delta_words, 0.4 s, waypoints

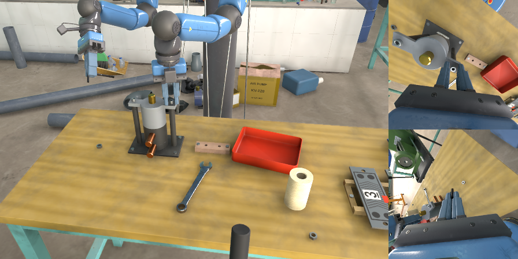R -343 437 940, 5 74 -67, -68 52 52, 5. L -78 477 830, 0 100 0, 99 0 16, 20. Base. Camera 662, -1 58 81, 100 2 0

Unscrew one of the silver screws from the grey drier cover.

R right 0 close 5 L up 1 cw 50 B500500500
